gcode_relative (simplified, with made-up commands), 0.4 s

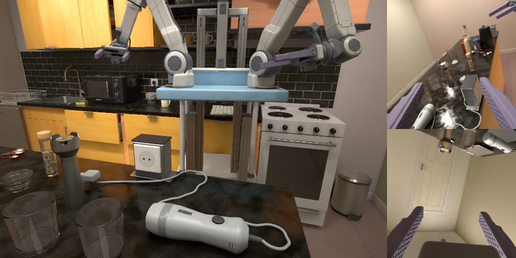R 467 -402 364, 95 26 -19, -29 95 -12, 80. L 580 134 349, 28 -95 -15, -94 -24 -22, 80. Camera 1246 -22 344, -95 -10 -29, -10 99 0

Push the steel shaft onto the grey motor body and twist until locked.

T1 G91 G1 X50.1 Y8.7 Z-21.6 A-9.9 B7.2 C9.9 S80.0
T2 G91 G1 X42.3 Y-31.7 Z-35.7 A6.9 B0.3 C-1.9 S80.0
